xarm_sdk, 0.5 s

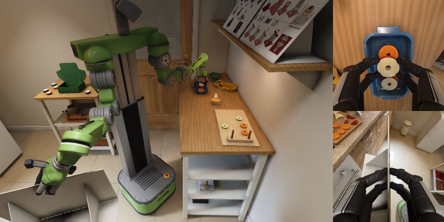R 362 -623 1124, -44 -53 -72, -87 45 20, 0, tips 19 -6 145, 18 8 145, -18 8 145, -18 -6 146. L 40 734 924, 0 0 -100, -76 -65 0, 34, tips 19 24 146, 18 -26 146, -18 -25 146, -18 25 146. Base. Camera 947 -553 1662, -62 56 -55, 70 72 -5
right.set_servo_cartesian([362.3, -622.9, 1124.1, 164.6, -41.3, -107.3])
right.set_gripper_position(0)
right.move_thumb(18.8, -5.6, 145.3)
right.move_index(18.4, 7.6, 145.5)
right.move_middle(-18.4, 7.7, 145.5)
right.move_ring(-18.4, -5.5, 145.6)
left.set_servo_cartesian([39.6, 734.0, 923.7, 180.0, 0.0, -49.8])
left.set_gripper_position(232)
left.move_thumb(18.9, 24.1, 145.9)
left.move_index(18.4, -26.3, 145.7)
left.move_middle(-18.4, -25.1, 145.8)
left.move_ring(-18.4, 25.0, 145.9)
base.move(0.0, 0.0, 0.0)

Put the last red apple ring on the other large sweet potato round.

right.set_servo_cartesian([362.3, -623.1, 1124.6, 164.5, -41.3, -107.2])
right.move_thumb(19.1, 8.3, 138.3)
right.move_index(17.4, -15.5, 132.4)
right.move_middle(-19.4, -15.2, 132.4)
right.move_ring(-19.4, 11.7, 136.7)
left.set_servo_cartesian([49.7, 721.7, 901.0, 180.0, 0.1, -49.8])
left.set_gripper_position(133)
left.move_thumb(18.4, 20.6, 144.9)
left.move_index(18.9, -20.3, 144.2)
left.move_middle(-17.9, -19.6, 144.3)
left.move_ring(-17.9, 19.5, 144.4)
